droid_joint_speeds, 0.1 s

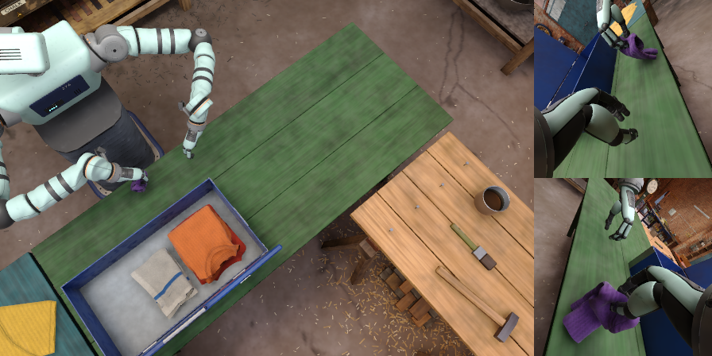R joints 93 45 -73 113 81 -69 62, 480 36 95, 1 0 -100, 61 79 1, 6, tips 13 28 105, 18 47 105, 3 47 106. L joints 40 71 -20 113 111 -77 2, 493 250 72, 0 0 -100, -51 86 0, 24, tips 13 -21 104, 18 -58 106, 3 -58 105. Torso joints 158. Base. Camera 1084 81 1470, -23 21 -95, 63 77 2

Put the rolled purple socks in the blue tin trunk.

[0.10, 0.07, 0.03, 0.06, 0.13, -0.07, 0.06, 1.00, 0.000, 0.000, 0.000, 0.000, 0.000, 0.000, 0.000, 0.000, 0.000, 0.00, 0.00, 0.00, 0.00, 0.00, 0.00, 0.00, 0.70, 0.000, 0.000, 0.000, 0.000, 0.000, 0.000, 0.000, 0.000, 0.000, 0.000, 0.000, 0.000, 0.00]
